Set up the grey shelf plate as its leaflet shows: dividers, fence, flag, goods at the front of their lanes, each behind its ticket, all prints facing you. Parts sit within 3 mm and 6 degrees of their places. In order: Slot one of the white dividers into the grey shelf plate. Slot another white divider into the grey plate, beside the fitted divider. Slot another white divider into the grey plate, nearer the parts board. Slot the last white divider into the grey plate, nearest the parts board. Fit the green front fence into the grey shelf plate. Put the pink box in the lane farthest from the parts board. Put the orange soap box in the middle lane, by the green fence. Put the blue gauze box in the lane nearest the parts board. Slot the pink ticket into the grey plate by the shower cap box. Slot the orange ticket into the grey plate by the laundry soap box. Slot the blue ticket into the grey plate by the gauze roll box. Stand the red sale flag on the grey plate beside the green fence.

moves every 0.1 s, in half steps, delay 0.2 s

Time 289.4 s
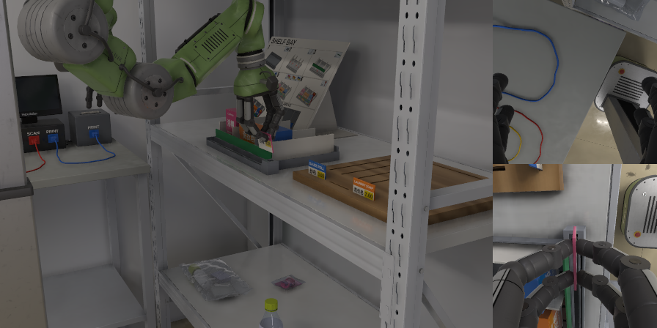C516 R508569555517598508413518453000t518493646i518507646m482507646r482493646e453536494 L397572663501600500572500431126t518574647i518426647m482426647r482574647e400526588

R448506586505500495500
R449506588505498495500
R451506588505498495500
R451506588505500495500
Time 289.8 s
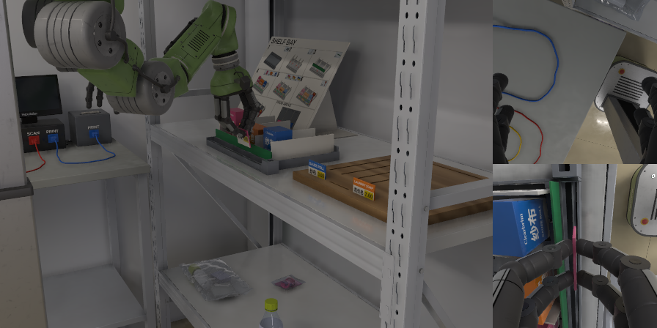C516 R496571574520597510414523454000t518493646i518507646m482507646r482493646e454536501 L397572663501600500572500431126t518574647i518426647m482426647r482574647e400526588

R451506588
R454504586505500497500
R459504577505500495500
R465508562
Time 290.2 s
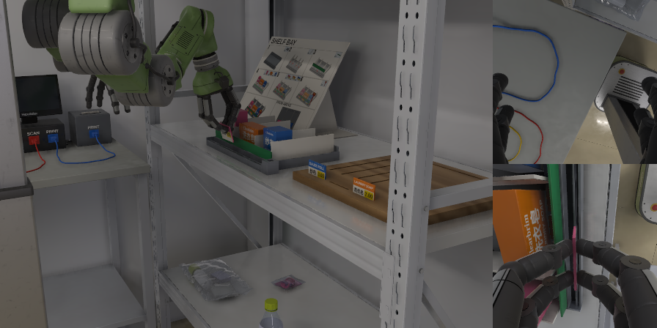C516 R485573594524596512415527454000t518493646i518507646m482507646r482493646e453534515 L397572664501600500572500431126t518574647i518426647m482426647r482574647e400526588

R479518537
R490524517502500498500
R498516502
hold
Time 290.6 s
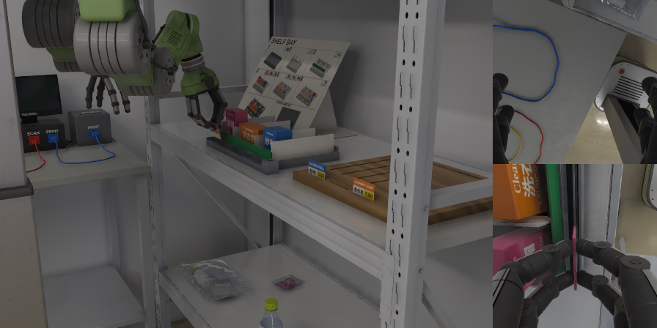C516 R477576609526596513416529455000t518493646i518507646m482507646r482493646e451532525 L397572664501600500572499431126t518574647i518426647m482426647r482574647e400526588

hold
hold
hold
hold
